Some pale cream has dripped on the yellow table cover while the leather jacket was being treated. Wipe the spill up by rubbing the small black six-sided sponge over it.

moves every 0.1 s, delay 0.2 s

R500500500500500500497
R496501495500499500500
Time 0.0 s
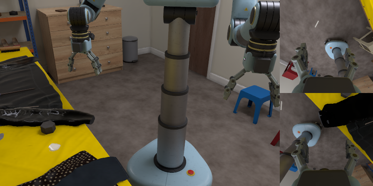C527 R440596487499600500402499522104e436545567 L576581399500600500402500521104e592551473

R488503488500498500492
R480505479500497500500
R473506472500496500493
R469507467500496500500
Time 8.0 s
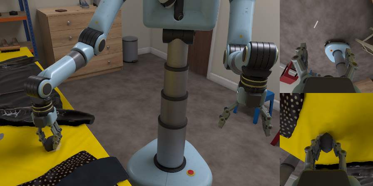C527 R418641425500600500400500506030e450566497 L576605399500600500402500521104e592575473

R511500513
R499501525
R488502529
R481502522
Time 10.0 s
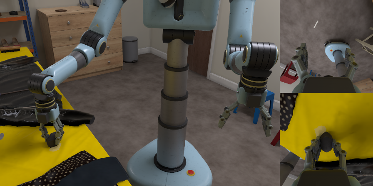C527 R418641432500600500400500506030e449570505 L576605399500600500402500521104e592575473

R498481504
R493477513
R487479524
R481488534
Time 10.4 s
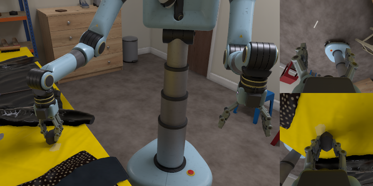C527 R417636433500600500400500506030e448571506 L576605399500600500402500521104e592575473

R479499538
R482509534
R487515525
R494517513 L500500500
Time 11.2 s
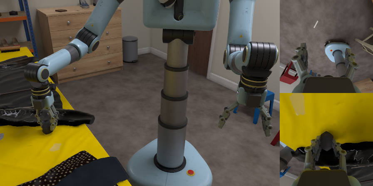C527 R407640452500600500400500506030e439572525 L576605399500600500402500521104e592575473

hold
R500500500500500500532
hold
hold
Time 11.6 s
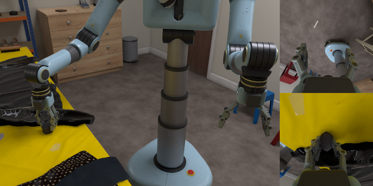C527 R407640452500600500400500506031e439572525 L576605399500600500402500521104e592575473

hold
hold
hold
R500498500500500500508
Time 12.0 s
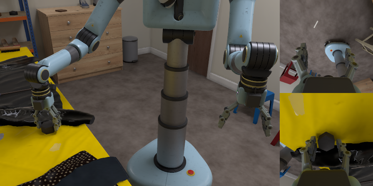C527 R407640452500600500400500506062e439572524 L576605399500600500402500521104e592575473

R500491501
R500481501500500500511
R500472500
R500467500500500500506
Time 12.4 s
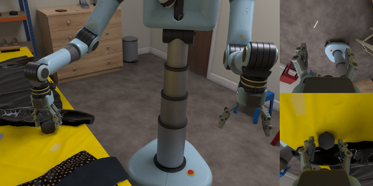C527 R407637452500600500400500506072e439572525 L576605399500600500402500521104e592575473

R500465500
R500465501501500500504
R500470501
R500477500
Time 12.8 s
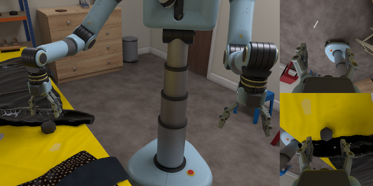C527 R407623452499600500400500506083e434570527 L576605399500600500402500521104e592575473

R500487500500500499500
hold
hold
hold
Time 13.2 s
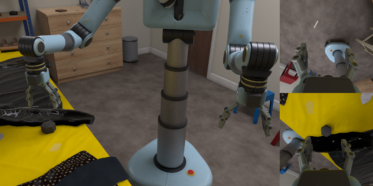C527 R407615452500600500400500506085e431567528 L576605399500600500402500521104e592575473

hold
hold
hold
hold
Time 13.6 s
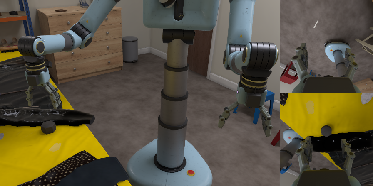C527 R407615452500600500400500506085e431567528 L576605399500600500402500521104e592575473

hold
hold
hold
hold
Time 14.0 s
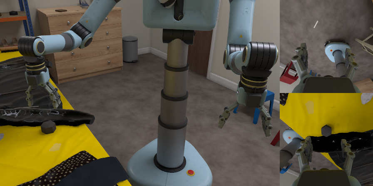C527 R407615452500600500400500506085e431567528 L576605399500600500402500521104e592575473

hold
hold
hold
hold
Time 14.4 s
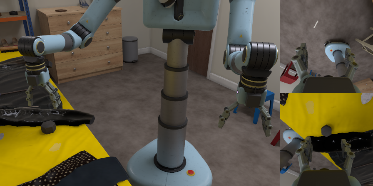C527 R407615452500600500400500506085e431567528 L576605399500600500402500521104e592575473

hold
hold
hold
hold
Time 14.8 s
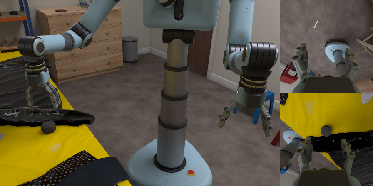C527 R407615452500600500400500506085e431567528 L576605399500600500402500521104e592575473

done
